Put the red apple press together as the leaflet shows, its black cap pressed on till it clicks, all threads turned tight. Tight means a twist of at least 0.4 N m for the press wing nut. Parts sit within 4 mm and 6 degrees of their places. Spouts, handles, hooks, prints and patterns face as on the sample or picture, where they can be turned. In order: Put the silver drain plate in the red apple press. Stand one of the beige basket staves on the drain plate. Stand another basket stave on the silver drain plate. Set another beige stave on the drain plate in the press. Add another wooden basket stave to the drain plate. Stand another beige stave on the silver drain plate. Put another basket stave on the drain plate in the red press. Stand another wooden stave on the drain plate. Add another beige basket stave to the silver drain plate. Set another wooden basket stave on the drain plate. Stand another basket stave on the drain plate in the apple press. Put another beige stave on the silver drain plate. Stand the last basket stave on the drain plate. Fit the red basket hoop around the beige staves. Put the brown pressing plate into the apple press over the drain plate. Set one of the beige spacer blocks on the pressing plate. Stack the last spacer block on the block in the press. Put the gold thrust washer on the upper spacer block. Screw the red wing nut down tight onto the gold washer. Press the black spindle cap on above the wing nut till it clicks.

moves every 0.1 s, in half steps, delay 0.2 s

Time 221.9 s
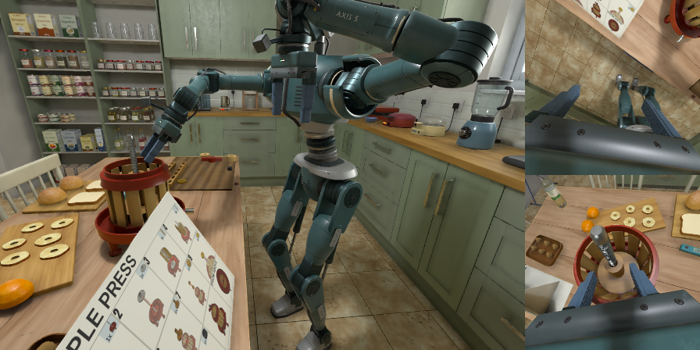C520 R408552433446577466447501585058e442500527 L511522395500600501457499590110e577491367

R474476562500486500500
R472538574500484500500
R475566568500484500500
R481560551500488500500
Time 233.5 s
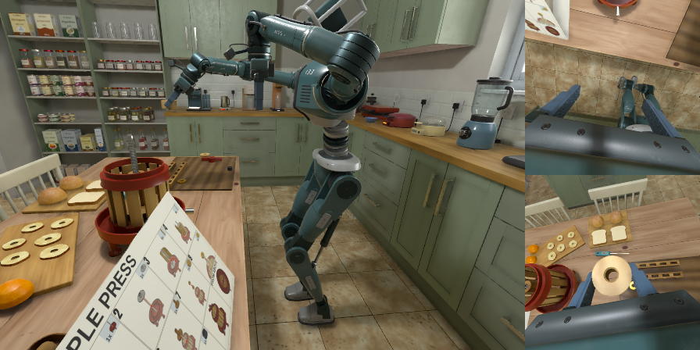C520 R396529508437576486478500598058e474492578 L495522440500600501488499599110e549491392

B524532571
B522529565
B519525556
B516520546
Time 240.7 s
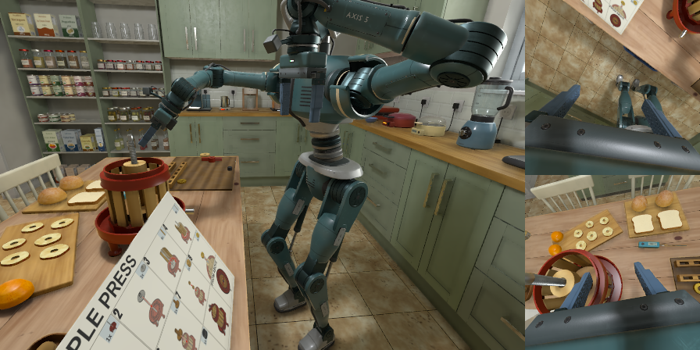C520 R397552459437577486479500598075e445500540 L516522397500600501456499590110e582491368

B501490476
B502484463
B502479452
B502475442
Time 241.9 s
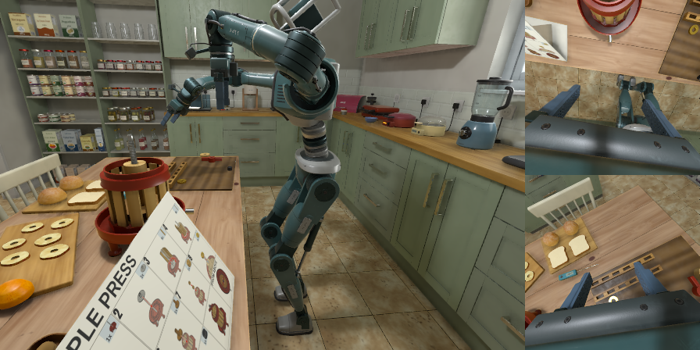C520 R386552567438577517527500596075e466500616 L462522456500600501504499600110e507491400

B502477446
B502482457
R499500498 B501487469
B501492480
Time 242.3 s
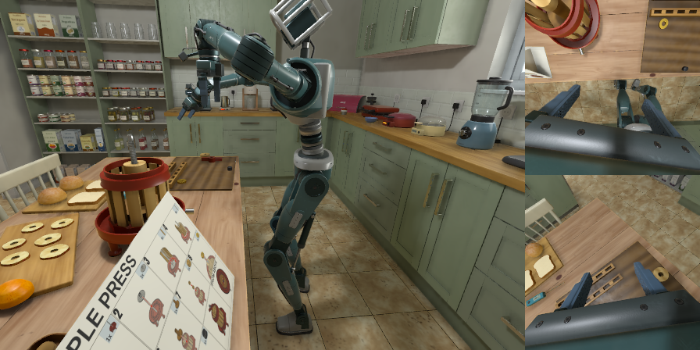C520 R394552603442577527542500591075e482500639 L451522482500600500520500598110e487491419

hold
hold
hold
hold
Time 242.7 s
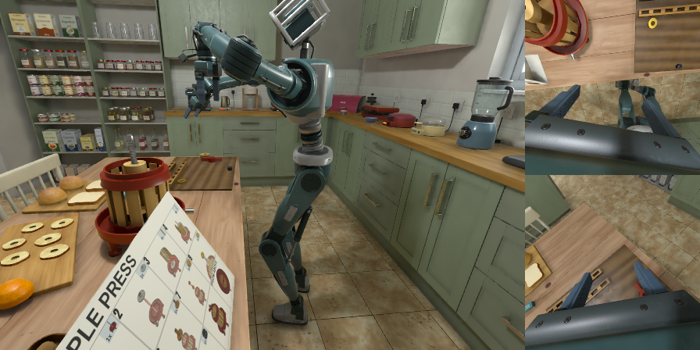C520 R397552611443577529546500589075e485500643 L449522487500600500524500597110e483491423

hold
hold
hold
R501504502
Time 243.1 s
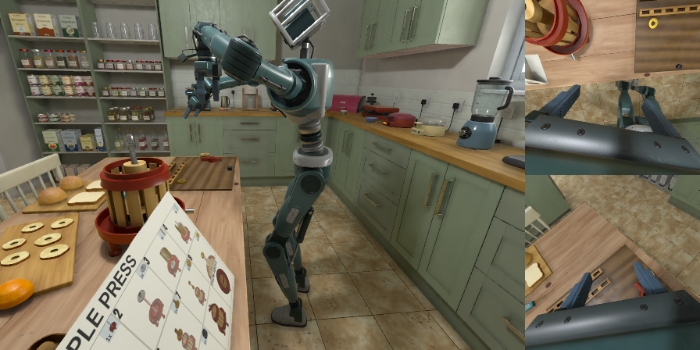C520 R397552610443577529546500589075e485500643 L449522487500600501523499597110e483491423

R505524513500504500500
R509552527500510500500
R514582540500516500500
R518604554500520500500
R522616561500522500500
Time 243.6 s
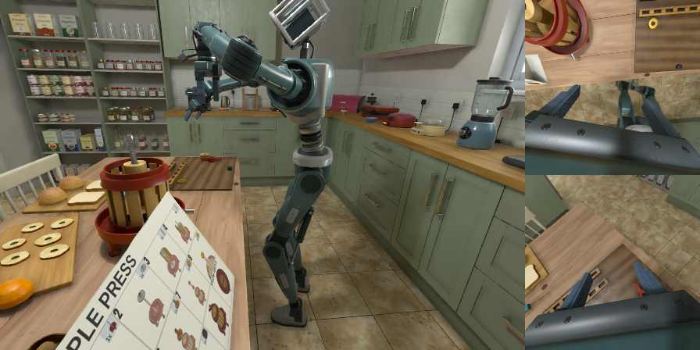C520 R398559614444576532550500587075e486504644 L449522487500600501523499597110e483491423

R522620561499524498500
R522622561497524499500
R523618559498522501500
R521608552500520500500
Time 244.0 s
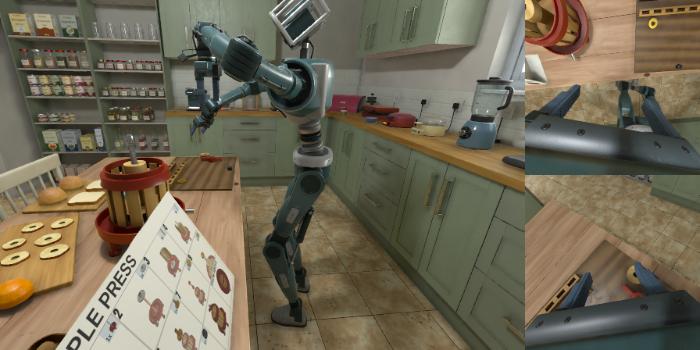C520 R403584627451577541564500577075e487517645 L449522487500600501523499597110e483491423

R515590542500516500500
R510562524500510500500
R503536510
R501516502
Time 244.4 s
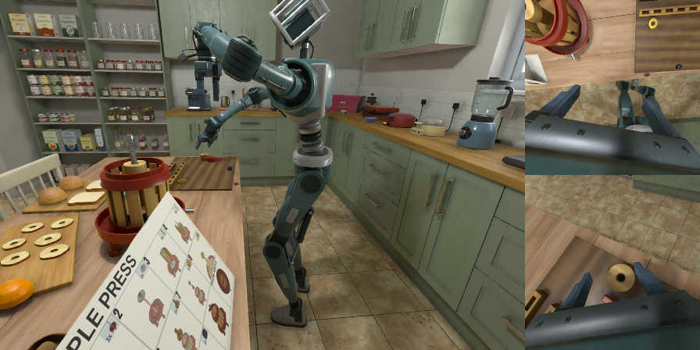C520 R407606638457577547574500567075e488528643 L449522487500600501523499597110e483491423

hold
hold
hold
hold
hold
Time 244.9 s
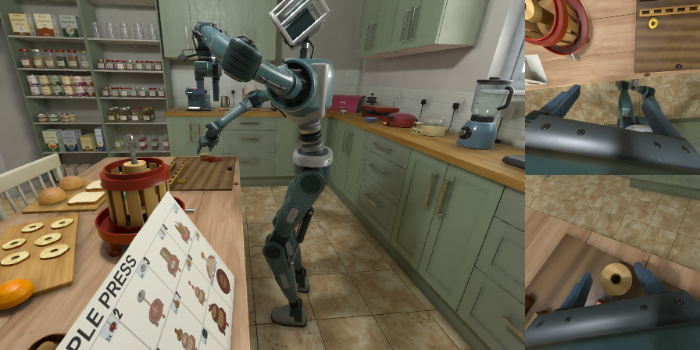C520 R407609638457577548574500567075e488529642 L449522487500600501523499597110e483491423

hold
hold
R499500498
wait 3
R504518500
R506536499
R505542497
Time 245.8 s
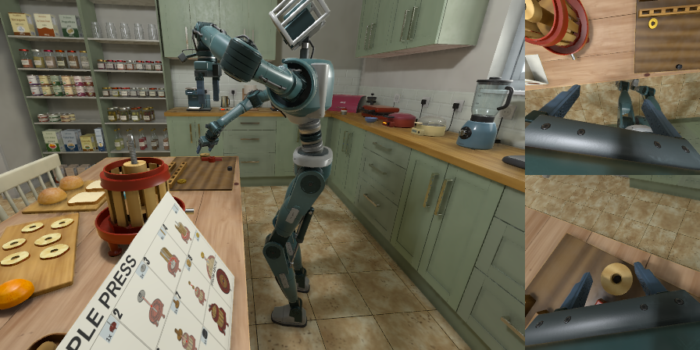C520 R407612638457577548575500567075e488530641 L449522487500600501524499597110e483491423

R502534499
R500524500
R500512500
hold
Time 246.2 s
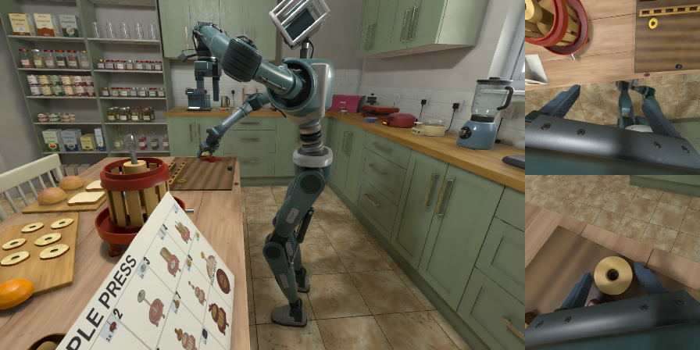C520 R408618638457577548574500567075e488534638 L449522487500600501523499597110e483491423

R500502500
R500500500500500500460
R500500500500500500460
R500500500500500500460
R500500500500500500460
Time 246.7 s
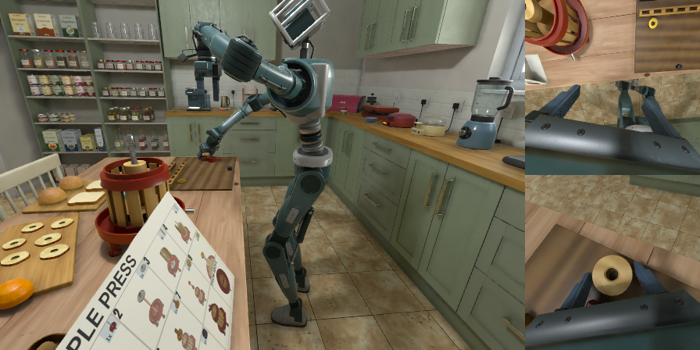C520 R408618638457577548574500567066e488535638 L449522487500600501523499597110e483491423

R500500500500500500490
R500500500500500500490
R500500500500500500490
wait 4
R500472500
R498442497500498500500
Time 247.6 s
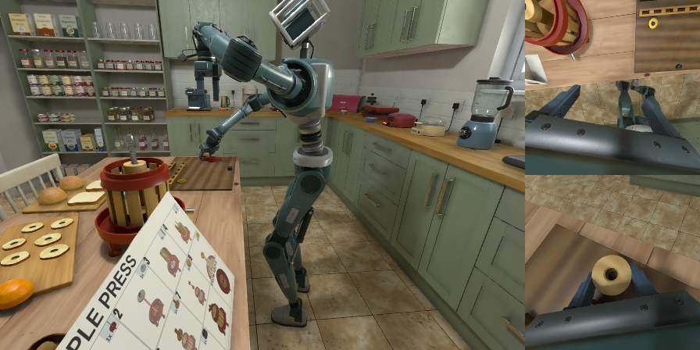C520 R408618638457577548575500567057e488535638 L449522487500600501523499597110e483491423

R488410484500494500500
R481392463500486500500
R469384444500480500500
R463386433502474499500
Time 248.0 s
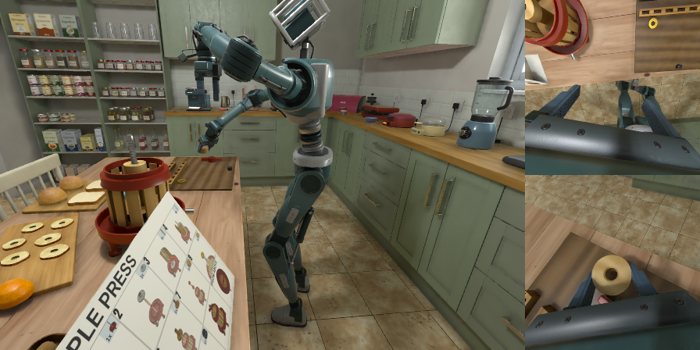C520 R405601634455577545571500571057e488525643 L449522487500600501523499597110e483491423

R459390426502472499500
R459390426500472500500
R458388425500470500500
R458388425501470502500
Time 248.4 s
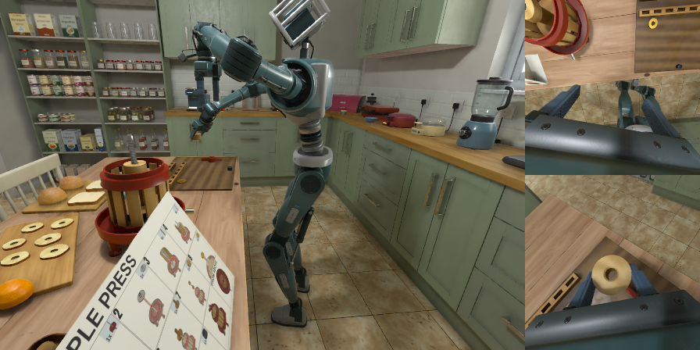C520 R396574617446577534553500585057e484512642 L449522487500600501523499597110e483491423

R458390425501472502500
R459390426500472500500
R461390425500472500500
R461390425501472502500
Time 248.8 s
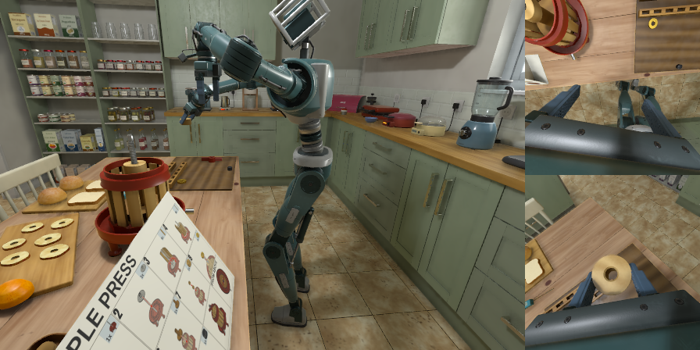C520 R388550601440577521533500594057e481501635 L449522487500600501523499597110e483491423

R465400432501474502500
R470418445500478500500
R479444464500486500500
R488466479500492500500
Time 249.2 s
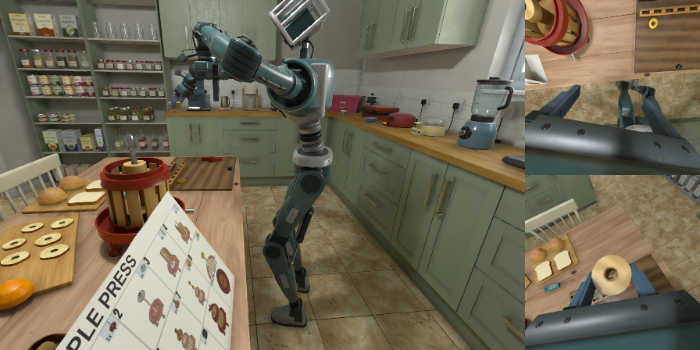C520 R381532588437577511517500599057e477493625 L449522487500600501523499597110e483491423

R495486491
hold
hold
hold
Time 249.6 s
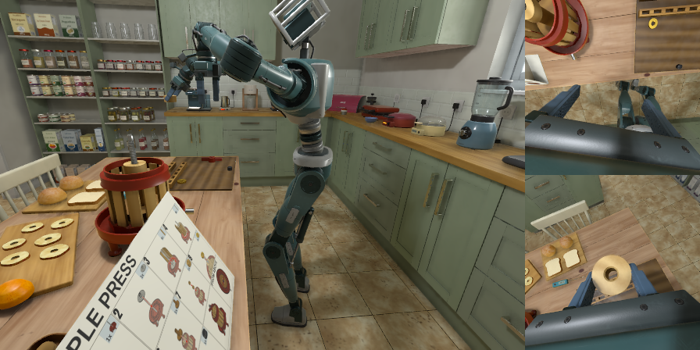C520 R380528585437577509514500599057e477491623 L449522487500600501524499597110e483491423

hold
hold
R501502502
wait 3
B500501503
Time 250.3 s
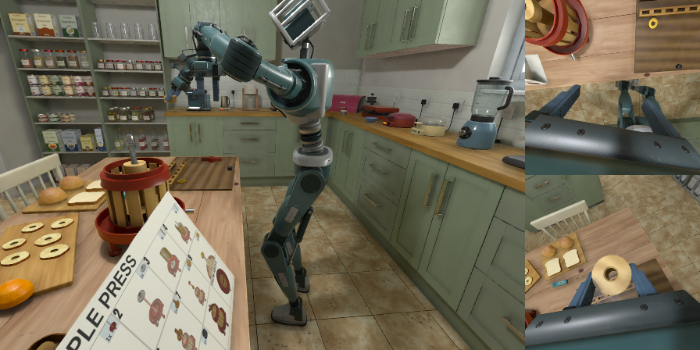C520 R380528585437577509514500599057e477492623 L449522487500600501523499597110e483491423

B499505511
B498510524
B497515536
B496520548
B495524558
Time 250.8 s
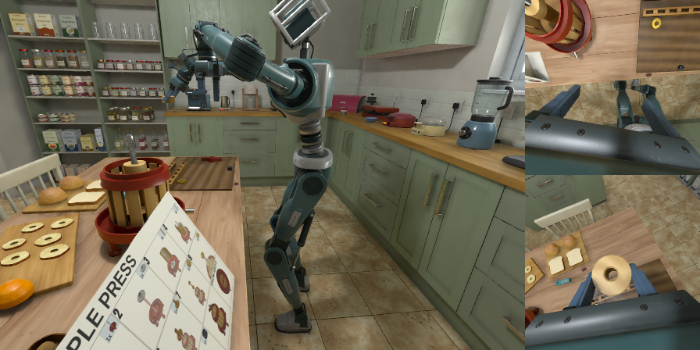C520 R378528575437577505509500600057e471492614 L452522480500600500519500598110e490491416

R501498497 B494527565
B493530571
B492531575
B492532578
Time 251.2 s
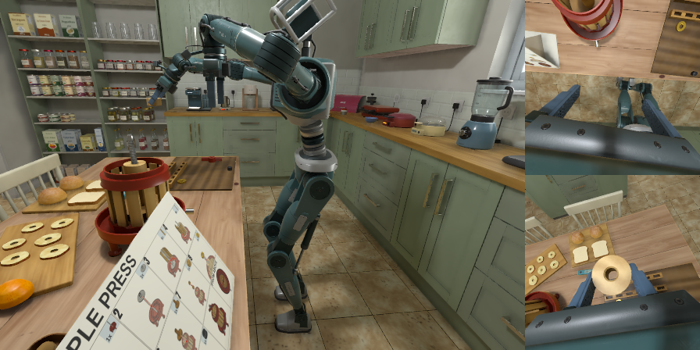C520 R374528533437577494491500600057e459492587 L464522453500600501501499600110e515491395

B492532578
B493530574
B493529570
B494526564
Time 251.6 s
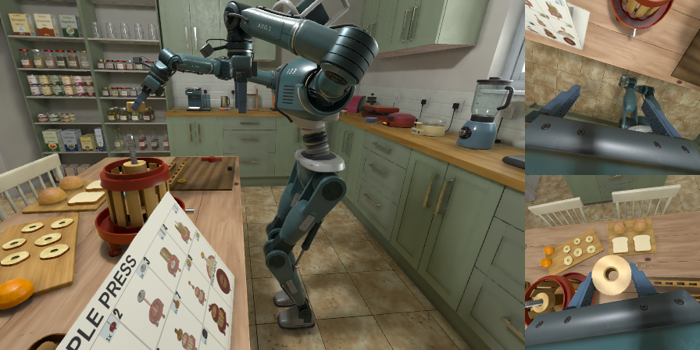C520 R382528479440577480469500595057e452492551 L488522422500600501478499598110e550491378

B495522555
B496518545
B497514534
B499509522
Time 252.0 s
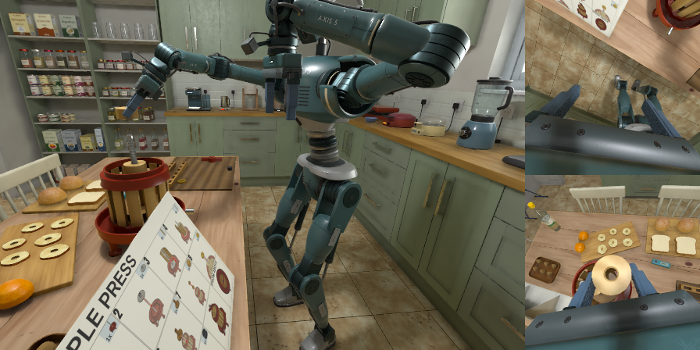C520 R396528439444577470452500588057e451492524 L511522402499600501461499592110e578491370

B500504510
hold
hold
hold
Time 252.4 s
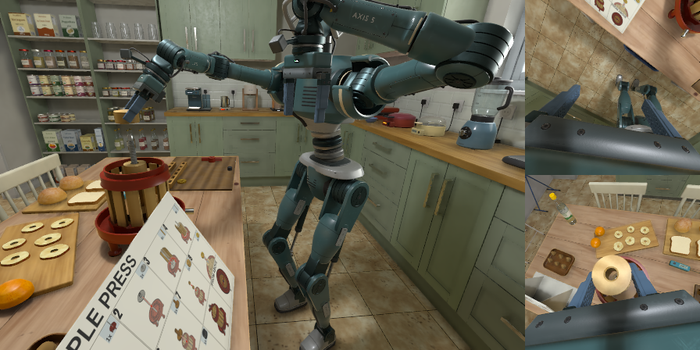C520 R402528427446577466447500585057e452492518 L518522396499600501455499590110e585491369

hold
hold
hold
hold
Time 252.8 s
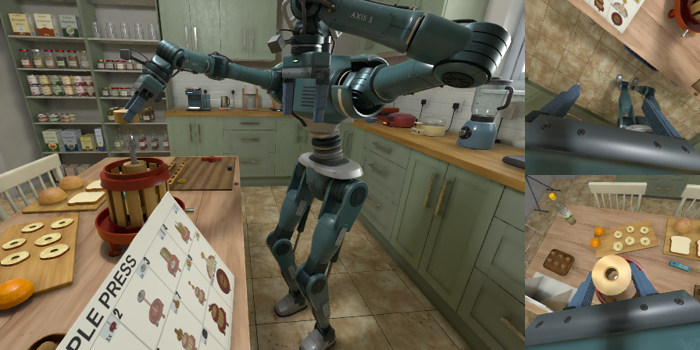C520 R402528427446577466447500585057e452492518 L518522397500600501456499590110e584491369

R498510504
R497520506
R496516505
hold
R500498500
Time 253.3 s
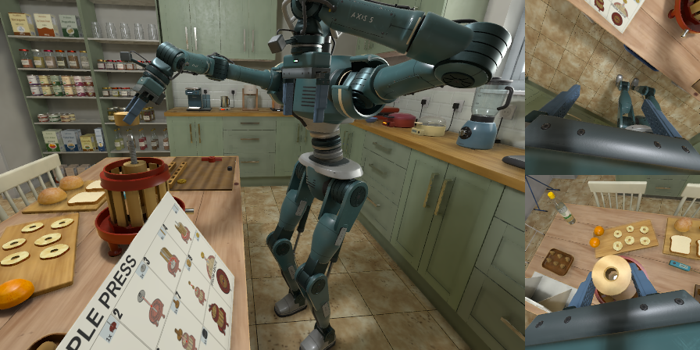C520 R401531428446577466447500585057e451493519 L518522397500600501456499590110e584491369

hold
hold
hold
hold
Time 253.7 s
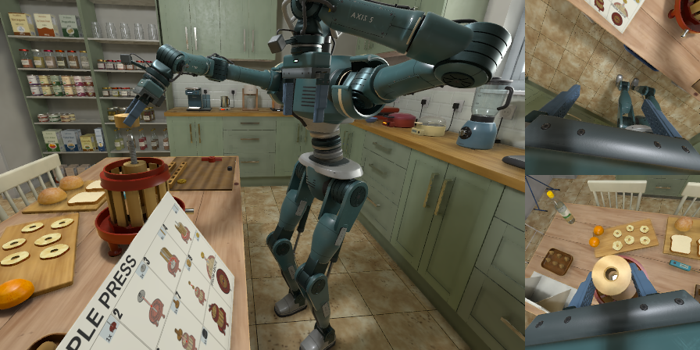C520 R401531428446577466447500585057e451493519 L518522397500600501456499590110e584491369

hold
R500498500
hold
R500498500
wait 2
R500512500
R500524500
R501528502
R501524502
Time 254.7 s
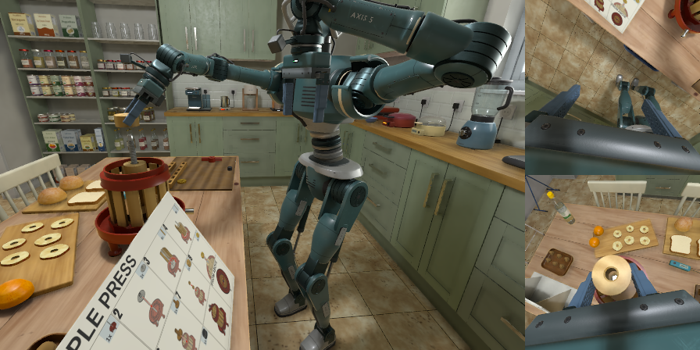C520 R401533428446577466447500585057e451494519 L518522397500600501456499590110e584491369

R500522500499500498500
R500522500
R500530500
R502542499
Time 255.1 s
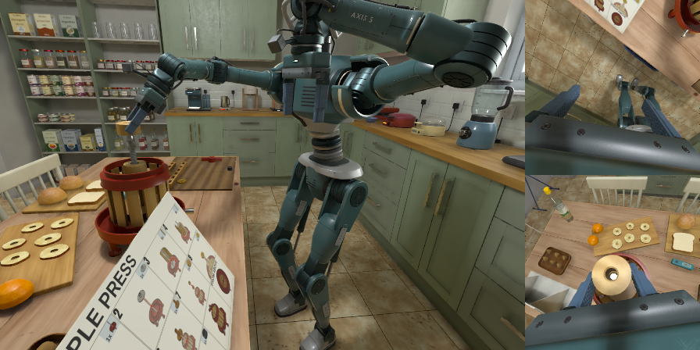C520 R401537428446577466447501585057e450496520 L518522397500600501456499590110e584491369

R502560499
R502570499
R501566502
R502548499
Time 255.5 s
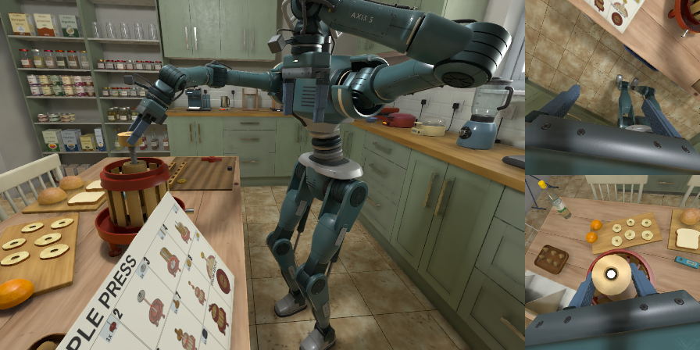C520 R401548428446577466447500585057e450502519 L518522397500600501456499590110e584491369

R502530499
R500518500
R500508500
hold
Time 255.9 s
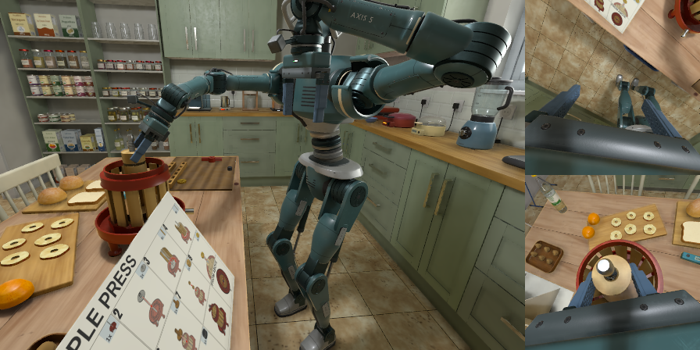C520 R401557428446577466447500585057e450506519 L518522397500600501456499590110e584491369

hold
R500500500500500500517
hold
hold
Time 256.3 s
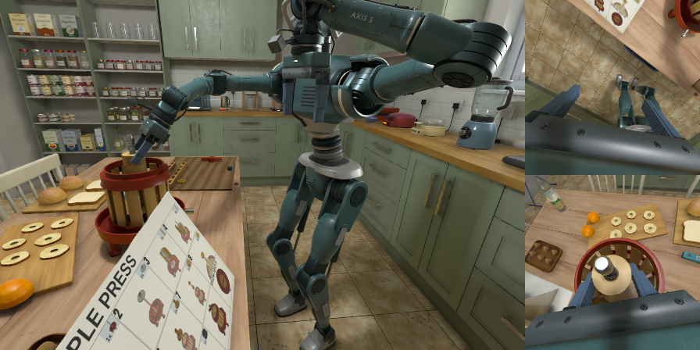C520 R401558428446577466447500585061e450506519 L518522397500600501456499590110e584491369

hold
R504496502
R515480510
R526458520
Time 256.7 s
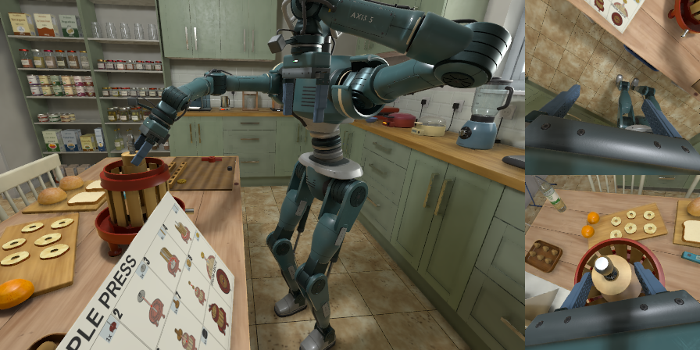C520 R401558428446577466447500585074e450506519 L518522397500600501456499590110e584491369

R530436524
R526430533502504496482
R511452563504510491500
R497486594504516484500
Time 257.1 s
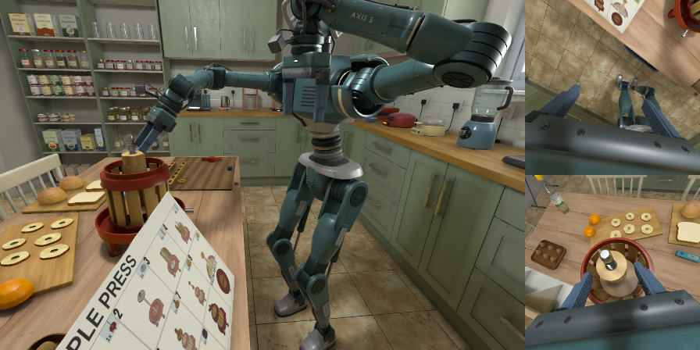C520 R407546433446578467448500585071e448498526 L518522397500600501456499590110e584491369

R489530613505520481500
R489564613506520478500
R492582613506520478500
R492582613506520478500
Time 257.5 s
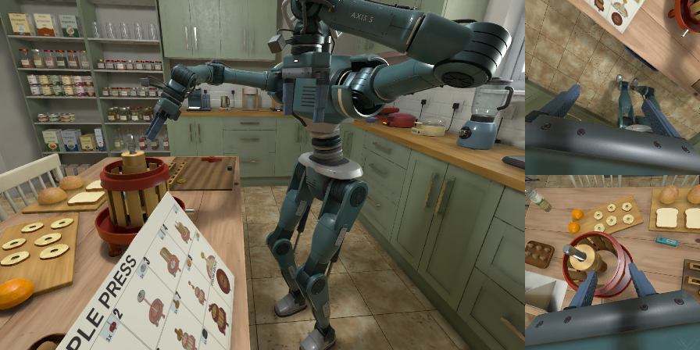C520 R406550455453585476460503591056e445498542 L518522397500600501456499590110e584491369

R492582613505522476500
R492580613503522477500
R492580613504522479500
R492580613506520478500
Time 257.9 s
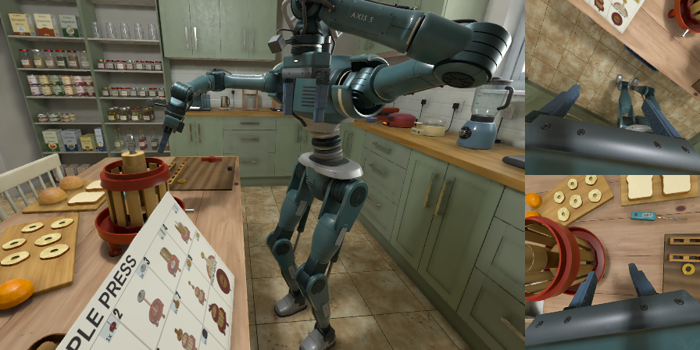C520 R404567480465592485475506597056e446506559 L518522397500600501456499590110e584491369

R494578612506520478500
R493578611506522478500
R492578613506522478500
R494578612504520479500
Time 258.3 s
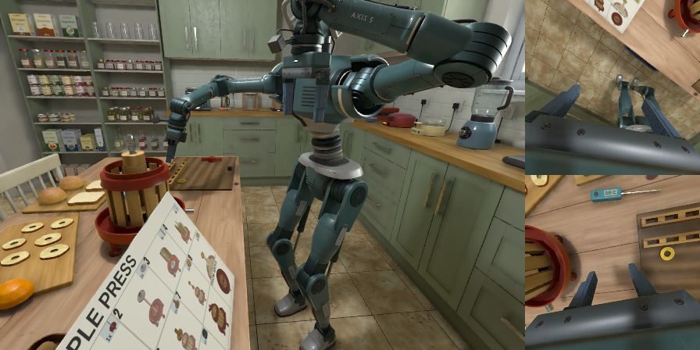C520 R402585504478597493492505600056e449512572 L518522397500600501456499590110e584491369

R493576611504520479500
R493576606504520479500
R493572595504518484500
R494564573505512488500
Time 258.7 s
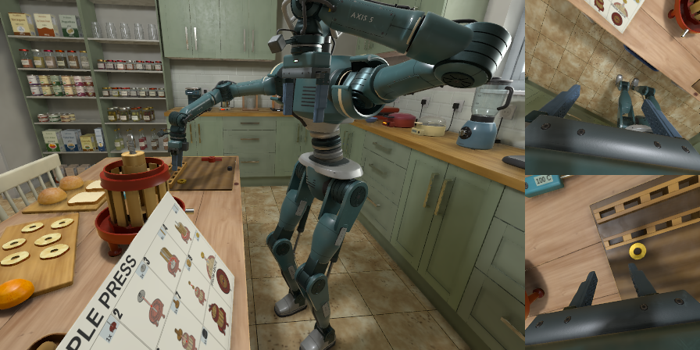C520 R401601528494600498508502600056e453518579 L518522397500600501456499590110e584491369

R496548541502506492500
R500532516
R499514503
hold
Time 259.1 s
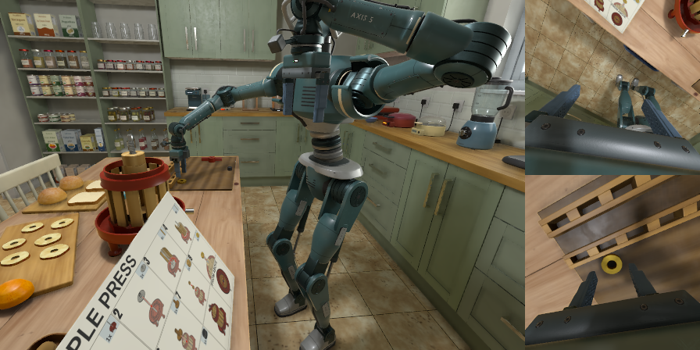C520 R400612538500600500514500599056e454523579 L518522397500600501456499590110e584491369

hold
hold
hold
R499514498
R497530495
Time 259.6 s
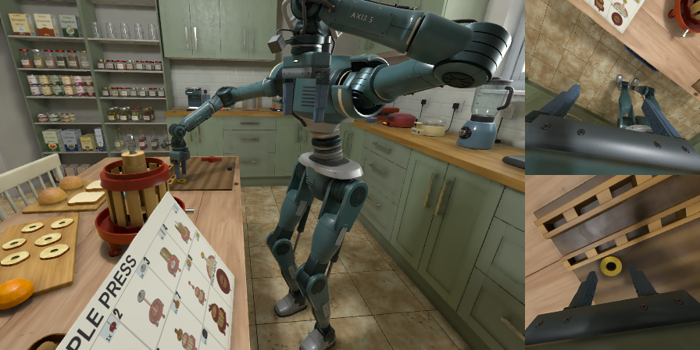C520 R400613539500600500514500599056e454523579 L518522397500600501456499590110e584491369

R500534496
R501528497
R500518500
R500510500
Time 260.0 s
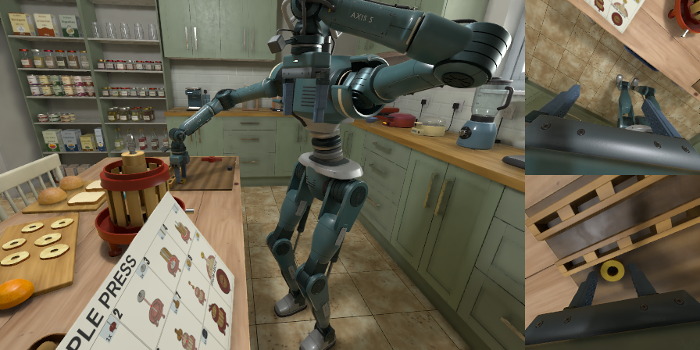C520 R400619538500600500514500599056e453526576 L518522397500600501456499590110e584491369

R500504500
hold
R500500500500502500460
R500500500500502500460
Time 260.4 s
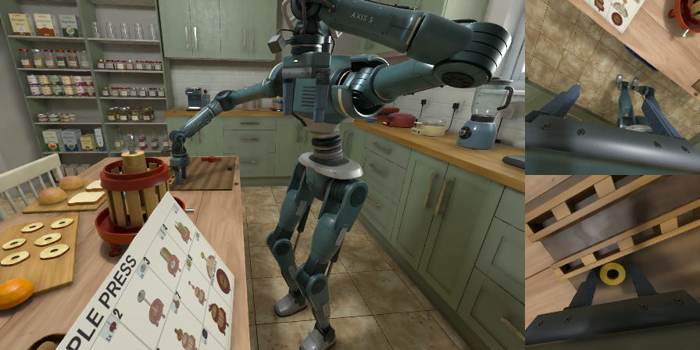C520 R400620538500600500514500599056e453527575 L518522397500600501456499590110e584491369

R500500500500500500460
R500500500500500500460
R500500500500500500490
R500500500500500500490
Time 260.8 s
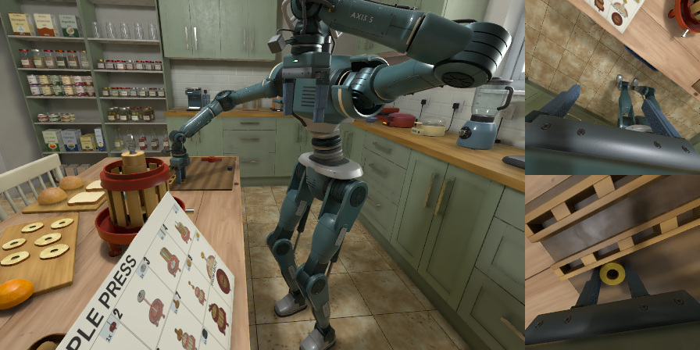C520 R400620538500600500514500599041e453527575 L518522397500600501456499590110e584491369

R500500500500500500490
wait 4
R500474500e498478508
R498442501
R495408499
R491386496
R485372490
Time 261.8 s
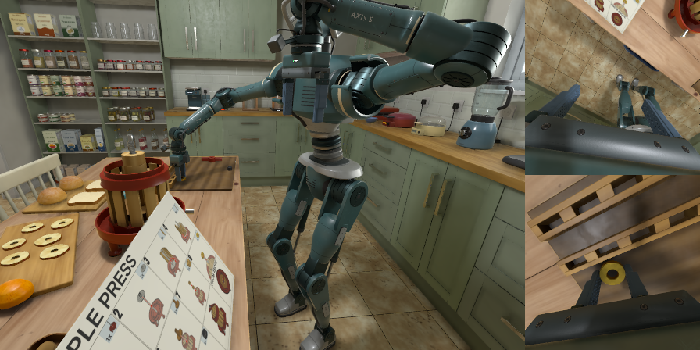C520 R400612538500600500514500599041e453521579 L518522397500600501456499590110e584491369

R481368488
R480366489502500499500
R478366490
R478368490
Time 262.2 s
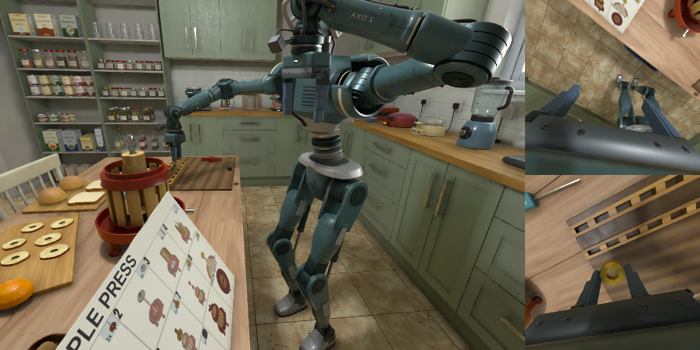C520 R397585536500600500514500599041e453510582 L518522397500600501456499590110e584491369

R478368490e495448484
R480368489501500502500
R480370489
R481382491
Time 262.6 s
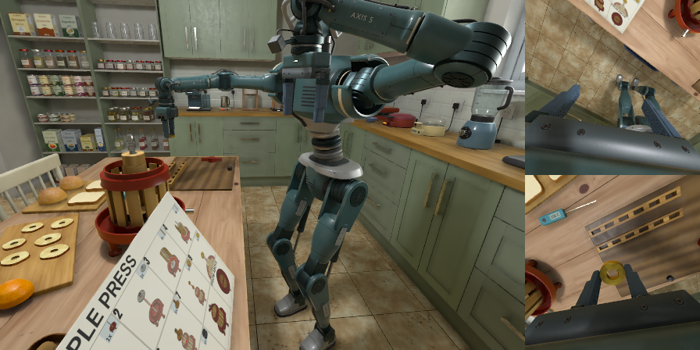C520 R392556534500600500514500599041e452500579 L518522397500600501456499590110e584491369

R484404493
R490434494
R494462497
R497484499
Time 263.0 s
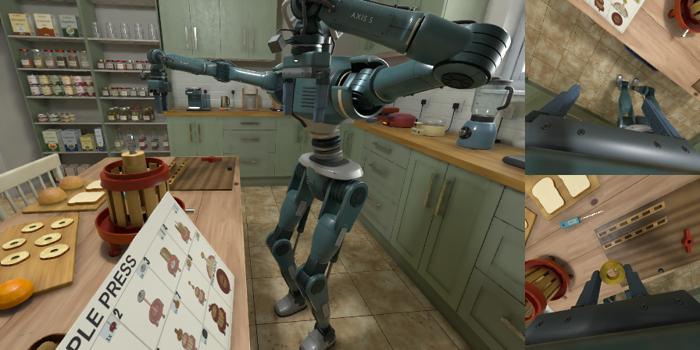C520 R389533532500600500514500599041e450492572 L518522397500600500456499590110e584491369

hold
R500500500
hold
hold
